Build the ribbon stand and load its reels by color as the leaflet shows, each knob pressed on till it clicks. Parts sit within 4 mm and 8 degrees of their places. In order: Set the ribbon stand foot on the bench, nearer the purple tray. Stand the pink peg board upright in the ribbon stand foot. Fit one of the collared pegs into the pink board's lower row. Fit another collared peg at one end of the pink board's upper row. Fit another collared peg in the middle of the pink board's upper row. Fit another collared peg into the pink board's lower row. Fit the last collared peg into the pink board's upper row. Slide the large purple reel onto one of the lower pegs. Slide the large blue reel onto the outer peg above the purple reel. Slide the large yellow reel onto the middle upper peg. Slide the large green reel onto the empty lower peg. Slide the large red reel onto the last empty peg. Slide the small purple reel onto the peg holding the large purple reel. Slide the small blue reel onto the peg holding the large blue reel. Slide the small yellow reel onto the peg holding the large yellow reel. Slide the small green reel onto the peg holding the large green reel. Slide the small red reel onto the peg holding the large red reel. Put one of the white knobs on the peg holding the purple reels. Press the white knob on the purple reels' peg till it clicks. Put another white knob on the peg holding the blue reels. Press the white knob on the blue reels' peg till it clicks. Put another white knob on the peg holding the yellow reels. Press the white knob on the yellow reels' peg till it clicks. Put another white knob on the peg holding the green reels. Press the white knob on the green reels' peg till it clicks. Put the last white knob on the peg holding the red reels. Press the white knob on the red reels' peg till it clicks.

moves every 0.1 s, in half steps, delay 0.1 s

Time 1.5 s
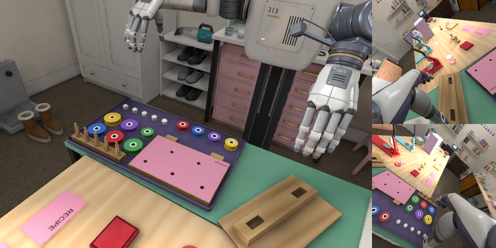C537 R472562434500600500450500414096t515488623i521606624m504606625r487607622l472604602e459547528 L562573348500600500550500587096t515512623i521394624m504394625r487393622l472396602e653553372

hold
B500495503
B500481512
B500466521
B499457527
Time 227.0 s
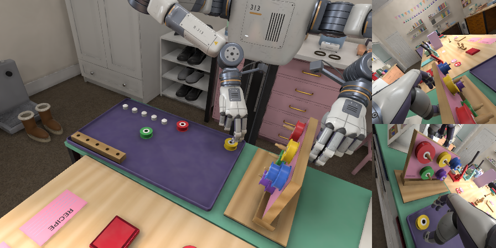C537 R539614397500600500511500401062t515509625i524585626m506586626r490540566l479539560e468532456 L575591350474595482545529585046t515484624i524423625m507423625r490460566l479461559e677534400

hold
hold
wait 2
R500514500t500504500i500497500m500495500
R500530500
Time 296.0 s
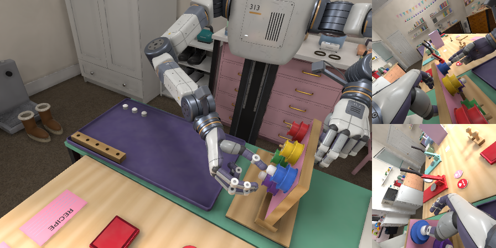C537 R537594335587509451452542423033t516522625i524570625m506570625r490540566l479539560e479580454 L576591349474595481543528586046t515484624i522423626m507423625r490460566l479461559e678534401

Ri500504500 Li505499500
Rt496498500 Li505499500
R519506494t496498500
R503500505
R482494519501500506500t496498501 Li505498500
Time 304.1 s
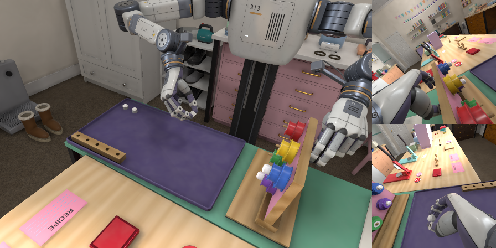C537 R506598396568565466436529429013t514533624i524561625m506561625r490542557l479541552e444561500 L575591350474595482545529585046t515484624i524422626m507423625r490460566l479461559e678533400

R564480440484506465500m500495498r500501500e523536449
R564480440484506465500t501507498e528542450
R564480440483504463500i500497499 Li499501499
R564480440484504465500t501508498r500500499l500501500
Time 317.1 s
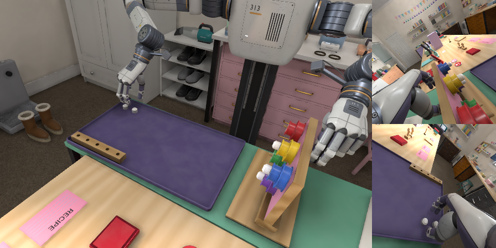C537 R455617441500600500431500427036t515521624i524572625m506572625r490540566l479539560e443550536 L575591350474595482545529585046t515484624i524423625m507423625r490460566l479461559e678534400

R500534502t500502500i500499500m500499500
R500530502t501506499i500497500m500497500r500500498l500500498 Li501500500
R500528502t500502500i500499500m500499500r499500500l500500499
R500524500t501505499i500497500m500497500r500500499l500501498
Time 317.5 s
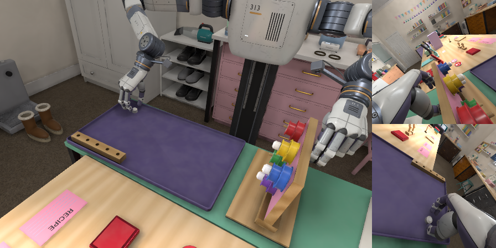C537 R455624441500600500431500427027t515526624i524569625m506569625r490540565l479539559e443551534 L575591350474595482545529585046t515484624i524423625m507423625r490460566l479461559e678533400

R500520498t500498500i500501500m500501500r500500501l500500501
R500512500
Ri500501500r500500501
Li499501501
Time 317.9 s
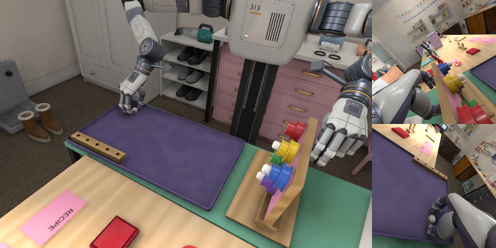C537 R455627441500600500431500427027t515526624i523569625m506569625r490540566l479539559e443553533 L575591350474595482545529585046t515484624i524423625m507423625r490460566l479461559e678533400

Rt500498500
Rt500503500i500496500m500496500
hold
Ri500496500m500496500
Rt500503500i500496500m500496500
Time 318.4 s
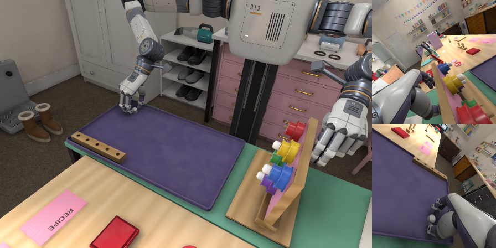C537 R455627441500600500431500427023t515528624i524566625m506566625r490540566l479539559e443553533 L575591350474595482545529585046t515484624i523423626m507423625r490460566l479461559e678533400

Ri500496500m500496500 Li500500499
Ri500496500m500496500
Rt500503500 Li500499499
Li501499500
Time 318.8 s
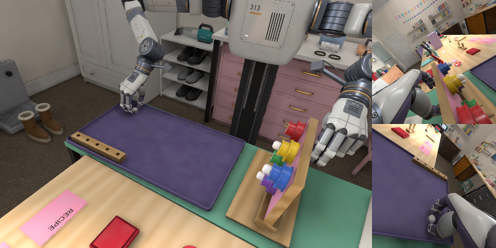C537 R455627441500600500431500427017t515530624i524562625m506561625r490540566l479539559e443553533 L575591350474595482545529585046t515484624i523424625m507423625r490460566l479461559e678533400

Rt500501500 Li501499500
Rt500502499i500498499m500498499r500500499
Rt500506498i499496498m500496498r500500497l501500497 Li500499500
Ri499496499
Rt500507498m500497499r500500497
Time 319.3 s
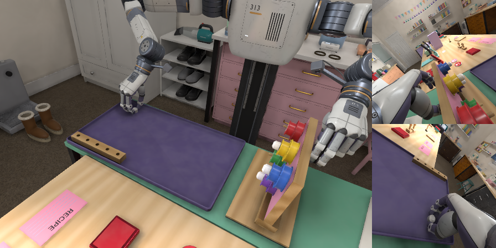C537 R455627441500600500431500427014t515531624i524560625m506560625r490540565l479539559e443553533 L575591350474595482545529585046t515484624i524423625m507423625r490460566l479461559e678533400

Rr500500497l501501497
Rt501506499
Rr500500497
R500498500r500500497l500500498
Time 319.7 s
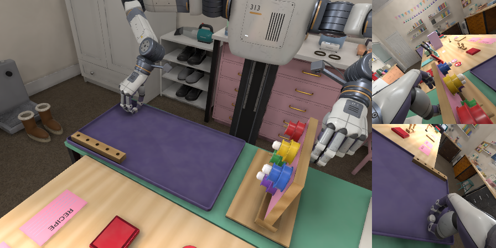C537 R455627441500600500431500427013t515532623i523560625m506560624r490540561l479540555e443553533 L575591350474595482545529585046t515484624i524422625m507423625r490460566l479461559e678533400

R500478500 Li500500501
R501456498500500498500r500501497l500500498
R514440489496502493500
R532440478494502485500
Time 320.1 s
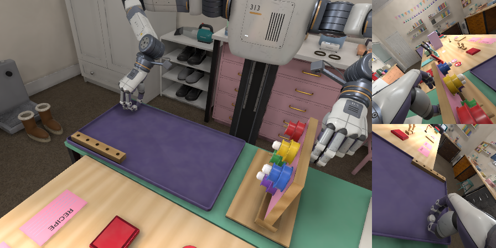C537 R455623441500600500431500427013t515532624i523560625m506560624r490540558l479540553e443552534 L575591350474595482545529585046t515484624i524422626m507423625r490460566l479461559e678533400

R551456463490502476500i500496499r499501499l500501499
R564476450486504468500
R571488444484504465500
R572492446484504465500t500507499i499496499r500502499l500501499e495506460 Li501501499
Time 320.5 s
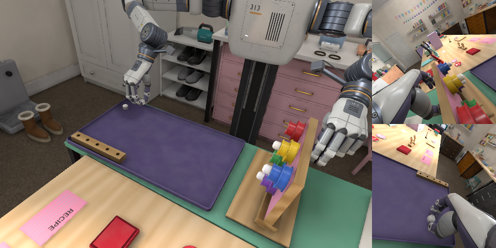C537 R465614434515599493430506429013t515532624i524560625m506560624r490541557l479541552e442551531 L575591350474595482545529585046t515484624i524422626m507423625r490460566l479461559e678533400

R572494448484504465500e496504458
R574492446483504463500
R574494446483504463500
R574494446483504463500
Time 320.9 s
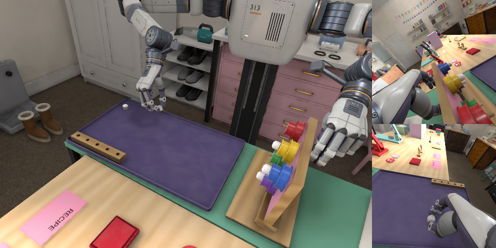C537 R481612422539590481431516430013t515532624i524560625m506560624r490543556l478542551e442552522 L575591350474595482545529585046t515484624i524423625m507423625r490460566l479461559e678533400

R574494446484504465500t501506498m500497500l500500501 Li499500500
R574494446484506465500t501505498m500498500r500500501
R574494446484506465500 Li499499500
R576494445483504463500t501504499i500497499r500499502l501499501e510536453
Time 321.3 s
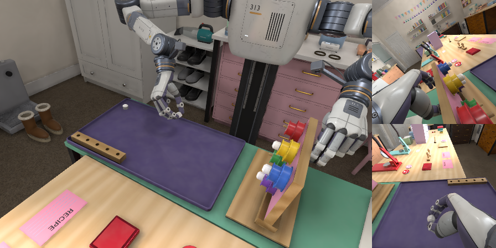C537 R497610410560574470434525429013t515532624i524560625m506560625r490543556l478542551e442558513 L575591350474595482545529585046t515484624i524423625m507423625r490460566l479461559e678533400

R574494446483504463500t501506498i500496499m500497499e513540452
R576496445483504463500t501507498e517548451
R576498445484506465500t501508498i499495499r500501499l500501500e524558451
R576496445482506465500m500497499l500501499 Li501500500
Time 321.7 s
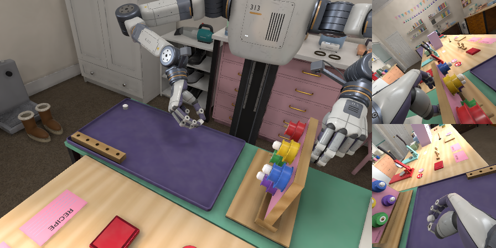C537 R513608398576552461439534428013t515532624i524560625m506559625r490542558l479541552e445566503 L575591350474595482545529585046t515484624i523423625m507423625r490460566l479461559e678534400

R576496445482504465500
R576498447484504465500
R578500445486504466500 Li501499500
R578506447487504472500t501506499i499496499e566584456 Li500499501
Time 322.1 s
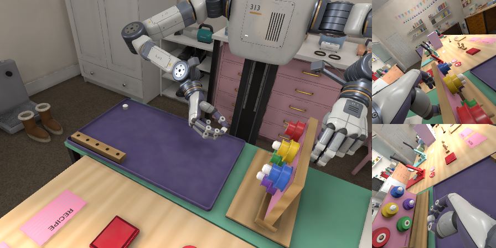C537 R530606387584527454447539425012t515532624i524560626m506559625r490543557l478542551e453582493 L575591350474595482545529585046t515484624i524423625m507423625r490460566l479461559e678533400

R573512452492504481500m500498499l500500501e566572458
R565516460493504489500t501505499i499497499r500499501e561556461
R552518469497502495500t500504499m500499500l501499502e550540468 Li500501500
R536514479t500503499i499498499r500499502l501499502
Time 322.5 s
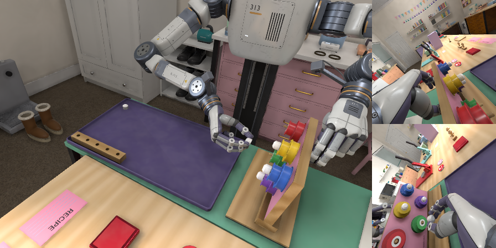C537 R545608377586511451451542424013t516531624i524560626m506559625r490543557l478542552e466596484 L575591350474595482545529585047t515484624i524422626m507423625r490460566l479461559e678533400

R520508489t500502499m500499500r500499503l501499502
R507504496m500500499r500499503l500499502
Rt501503499r500499503l500499502
Rt501507499i500497499m500498499r500500501
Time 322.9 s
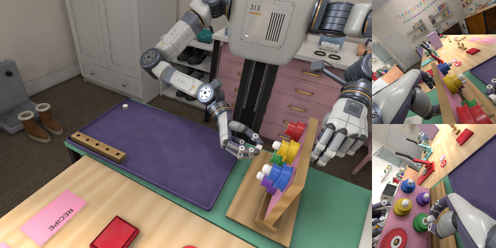C537 R550610374586510451451542423014t515531624i523560625m506559625r490541560l479540554e470600481 L575591350474595482545529585046t515484624i524422626m507423625r490460566l479461559e678533400

Rt501509498i500496499m500497499r499501498l500501499 Li500501499
Rr500500497l501501498
Ri499495499m500496499r500500497
Rt501507498m500497499r500501497l500501498
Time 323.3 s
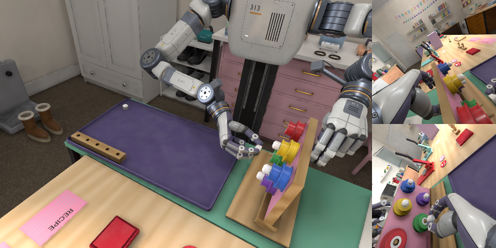C537 R550610374586510450451542424013t516532624i524560626m506560625r490542560l478541554e470600481 L575591350474595482545529585046t515484624i524423625m507423625r490460566l479461559e678533400

Rt501506498
Rt501505499i499496499
Rt500503500i499497499m500499500r500500501
R505502497r500499502l501499501
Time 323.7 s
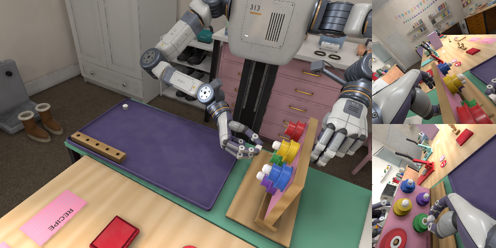C537 R550610374586510450451542423013t516531624i524560626m506559625r490542557l478541552e470600481 L575591350474595482545529585046t515484624i524423625m507423625r490460566l479461559e678533400

R510502491500500498500i500498499r500499503l501499502
R514502491t501503499r500499503l501499503 Li500499501
R514502491498498499500
R511502493t501502499r500500502l500499502
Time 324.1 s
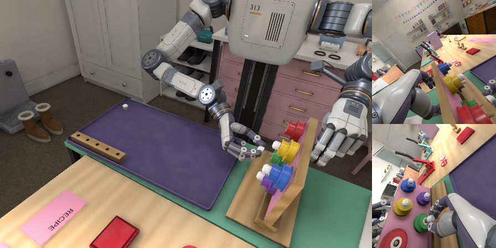C537 R552610373586509451452542423014t515531625i524560626m506559626r490541560l479540554e472601480 L575591350474595482545529585046t515484624i524423625m507423625r490460566l479461559e678533400

R507502494500500498500i499499500m500500499r500500502l500499502
R507500496t500502500r500500502 Li501500500
Rt500504499i499498499
R502500500t500507499i499496499m500498500r500500499l500500499
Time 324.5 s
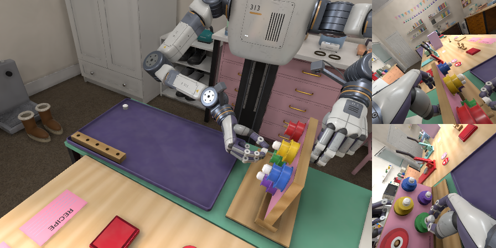C537 R554610371587508451453542423014t516530624i524560626m506560625r490541562l479539557e474602479 L575591350474595482545529585046t515484624i524422626m507423625r490460566l479461559e678533400

Rt500507498r500500498l500501498
Rm500497499r500500497l501501498
Rt501505499l501501498 Li500501499
Rt501503499i500497499m500498499r500501498
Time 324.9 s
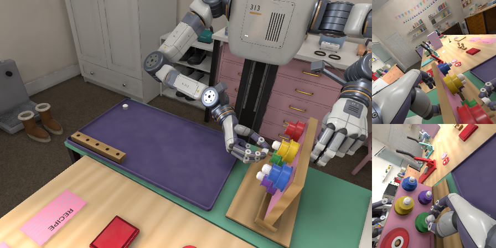C537 R554610371587508451452542423013t515532624i523560626m506560626r490541561l478540555e474602479 L575591350474595482545529585046t515484624i524422626m507423625r490460566l479461559e678533400

Rm500499500r500501500
Rt500502499i500498499r500500501l500500501 Li499500500
R500500500r500499502l500499502
Rt500504499
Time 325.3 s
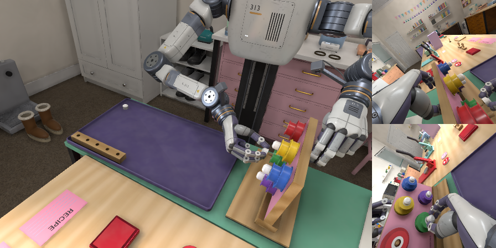C537 R554610371587508451452542423014t516531624i524560626m506560625r490542560l479540554e474602479 L575591350474595482545529585046t515484624i524423625m507423625r490460566l479461559e678533400

Rt501507498i499496499m500498499
Rt501509498m500497499r499501498l500501498
Ri499495499r500500497
Ri499495498
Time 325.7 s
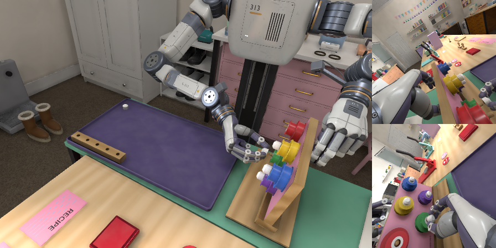C537 R554610371587508451452542423013t516531624i524560626m506559625r490541561l479540556e474602479 L575591350474595482545529585046t515484624i523423625m507423625r490460566l479461559e678533400

R501500498500498502500r500501497l500501498 Li501499500
R501500498503498503500t501506499i499496499
R501500498503498503500t500505499m500498499
R501500498503498503500r500500501 Li500499500
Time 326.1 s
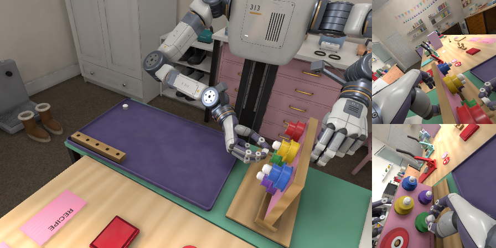C537 R554610371587509452453542423013t516532624i524560625m506559625r490542557l478541553e474601478 L575591350474595482545529585046t515484624i524423625m507423625r490460566l479461559e678533400

Rt500504499i500497499m500499499l501499501 Li500500501
R500500498500498502500t500503499r500500502l501499502
R500500500t501502500i500498499m500499500r500499503
Rr500499503l500499502
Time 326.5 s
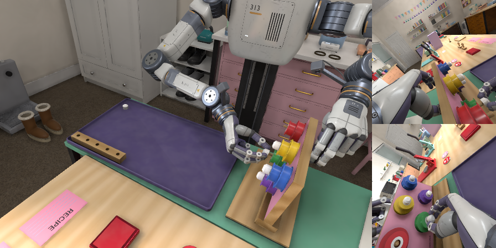C537 R555610371587511453453542423013t515531624i524560626m506560625r490542558l479541553e473599477 L575591350474595482545529585046t515484624i524422626m507423625r490460566l479461559e678533400

Rt501503499l500499502
hold
Rt500502499r500500501
Rr500500501l501500501 Li500500499
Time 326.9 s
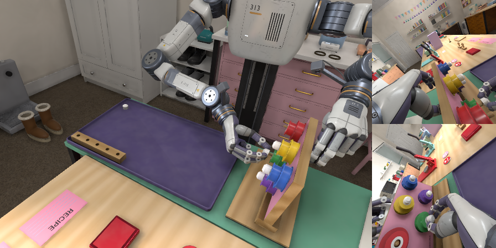C537 R555610371588512453453542422014t516531624i524560625m506559626r490541561l478539556e473599477 L575591350474595482545529585046t515484624i524422626m507423625r490460566l479461559e678533400

Rt500506499i499497499m500498499
Rt501508498i499496499r500501499l500501499
Rm500497499r500500497l500501498
R502500500
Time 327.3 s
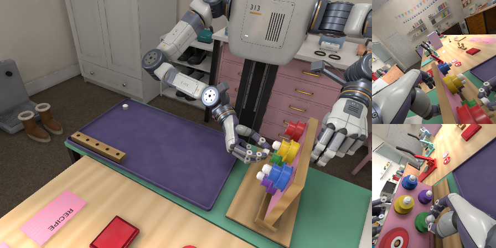C537 R555610371588512453453542422013t516531624i524560625m506559625r490541562l479540556e473599477 L575591350474595482545529585046t515484624i524423625m507423625r490460566l479461559e678533400

R502500500502498501500t501506499r500500497l500501498
R504502499t500505499m500498499r499501498 Li501500500
R503500497500500502500t500504499i499497499r499501499
R505500497t500503499m500499499r500500501l501499500
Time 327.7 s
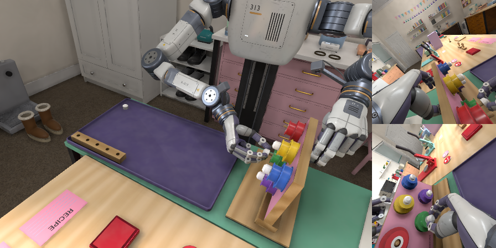C537 R555611371588513454453543423013t516531624i524560626m507559626r490541559l478541554e473598476 L575591350474595482545529585046t515484624i524423625m507423625r490460566l479461559e678533400

Ri500498499r500500502l501499501
R502500500t500502500r500499503l501499502
Rt501505499
Rt501508498i499496499m499497499r500501500l501500500
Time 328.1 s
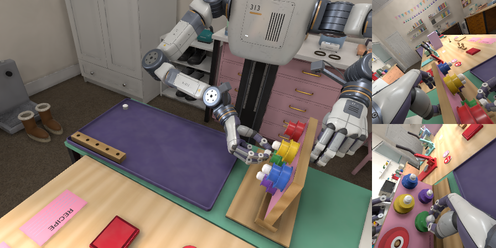C537 R556611370588513454453542423014t516531624i524560625m507559625r490541560l479540554e473598475 L575591350474595482545529585046t515484624i524423625m507423625r490460566l479461559e678533400

Rr500501498l500501498 Li499500500
Li499500501
R501502498499498496500t500506499r500500498
R505502497497498495500
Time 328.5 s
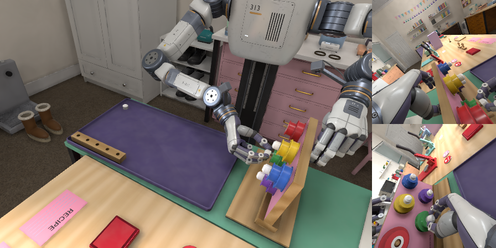C537 R556611370588513454453542423012t516532624i524560625m506559625r490542559l479541554e473598475 L575591350474595482545529585046t515484624i524423625m507423625r490460566l479461559e678533400

R507502496m500498500
R505502497t500505499i499497499m501499500
R503502497t501504499r500500501l500500501
Rt501503499i499498499m500500499r500500502l500499501
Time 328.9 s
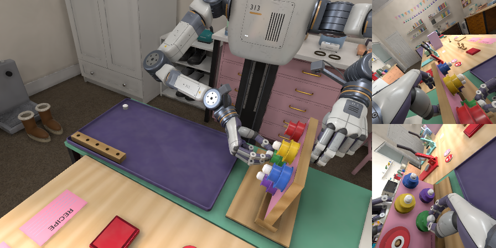C537 R557611369588510454455542422013t516532624i524560625m506559625r490542558l478541553e475599475 L575591350474595482545529585046t515484624i523423626m507423625r490460566l479461559e678533400

Rt500502499i500498500r500500503l501499502 Li501501499
Rr500499503l501499502
Rt500504499m500499500
Rt500507499i499496499m500498500r499500500
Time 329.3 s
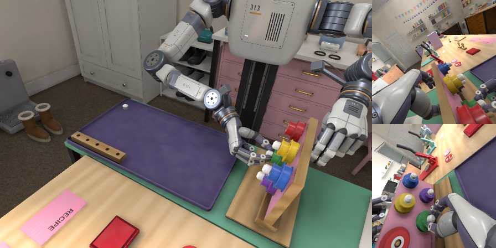C537 R557611369588510454455542422013t516531624i524560626m506559625r490541561l479540555e475599475 L575591350474595482545529585046t515484624i524424625m507423625r490460566l479461559e678533400

Rt500506499m500499500r500501498l500501499 Li500499500
Rt500503499i500498499r500500499l500500499
Rt500499500i501500500m500500499r501500501l500499500
Rt500497500i500502500m500503500l500499501
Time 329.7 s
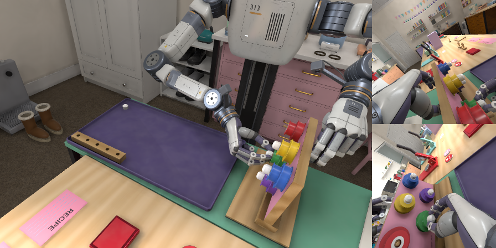C537 R557611369588510454455542422013t516532624i524560626m506559625r490541561l479540555e475599475 L575591350474595482545529585046t515484624i524423625m507423625r490460566l479461559e678533400

R500500500t500495500i500505500m500505500r500500501
Rt500491500i501512500m500510501r500500501l500500501
Rt500494500i500512500r499500502l500500502
Rt500497500i499507500
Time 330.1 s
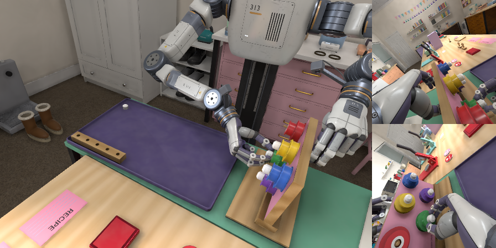C537 R557611369588510454455542422023t515526624i525564626m506564625r491541562l478539556e475599475 L575591350474595482545529585046t515484624i524423625m507423625r490460566l479461559e678533400

Ri499501500r500500502
R495498503i499498500m500501500r500500502l500500502
R487498507e485490506
R480498511500502498500r500499501
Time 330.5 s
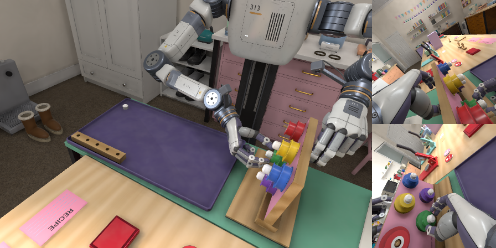C537 R557611370588510454455542422032t515523624i524571626m506569626r490541565l478539558e475599475 L575591350474595482545529585046t515484624i524423625m507423625r490460566l479461559e678533400

R478498511500508498500l501500501 Li500499501
R477500505498508499500
R480506492498504500500
R481510482500502500500
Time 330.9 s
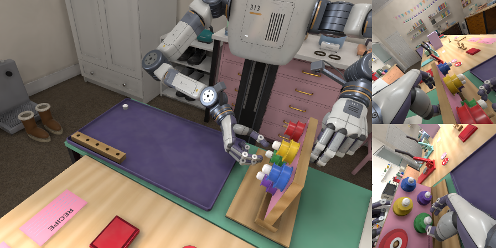C537 R552611371587509451452542423032t515523624i523570626m506570626r490540566l479539560e473600479 L575591350474595482545529585046t515484624i524422626m507423625r490460566l479461559e678534400

R488512476
R497510480
R507504486
R511502493 Li500500499
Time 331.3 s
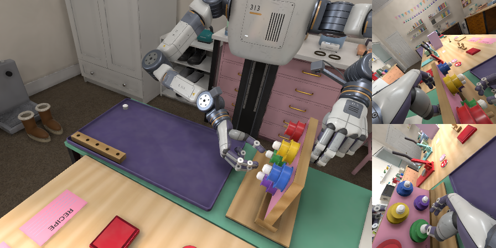C537 R550613367586509450452542423032t515523624i523570626m506570626r490540566l479539560e473600477 L575591350474595482545529585046t515484624i524422626m507423625r490460566l479461559e678533400

R509500494
R513502493t499501500 Li501500499
R517502492 Li501500500
R519502492t498503500
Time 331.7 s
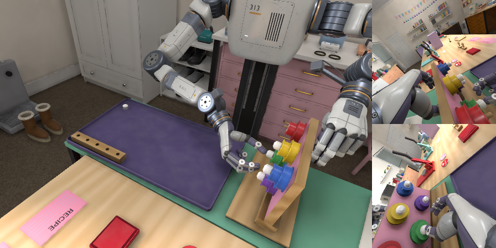C537 R551613366586509450452542423033t516522624i523570626m506570626r490540566l479539560e474600476 L575591350474595482545529585046t515484624i523423625m507423625r490460566l479461559e678534400

R522504491
R524504488t498504500 Li502500500
R526504488
R526504490t498505500
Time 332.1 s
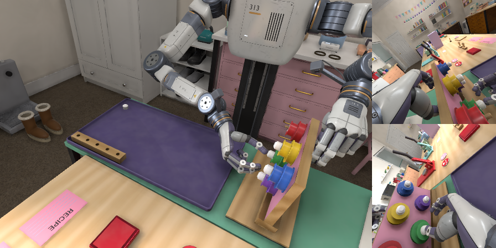C537 R551613366587508451452542423034t516521625i523570626m506570626r490540566l479539560e475600476 L575591350474595481544529585046t515484624i522423625m507423625r490460566l479461559e678534400

Rt498506500 Li503500500
hold
R522504491t498507499 Li504500500
hold
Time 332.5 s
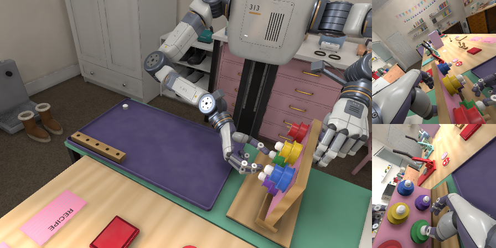C537 R552613365587508451453542423034t515521625i523570626m506570626r490540566l479539560e475600475 L576591349474595481544528585046t515484624i523422625m507423625r490460566l479461559e678534400

Rt498503499i500504500m500505500
L498500500i503501500
R510502498t498502500 L498500500
R492496510t498502500e488494509 L500500500i503502500
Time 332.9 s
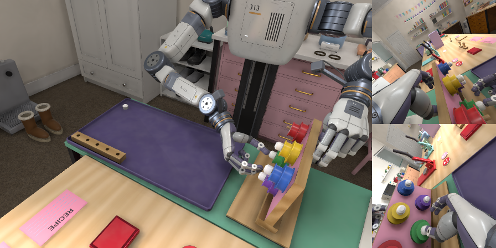C537 R552613365587508451453542423037t515521624i524573626m506573626r490540566l479539560e476600475 L576591349474595482544528585047t515484624i524422625m507423625r490460566l479461559e678534400

R467490524502502508500
R438484541505502513500t500499500
R420486555508500519500t501497500 Li500501500
R416488561512496526500e417418542 Li500501501
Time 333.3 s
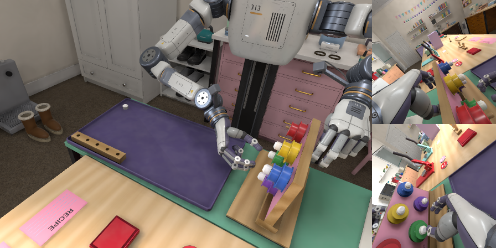C537 R546611370586513451450541424037t513522624i524574626m506575626r490540566l479539560e469596479 L576591349474595482545529585046t515484624i527423625m507423625r490460566l479461559e678534401

R414492563514496532500t501498500e420404543 Li499500501
R414492563516496533500t501499500
R415492565516494533500 Li499500500
R415492565516494533500 Li498500499
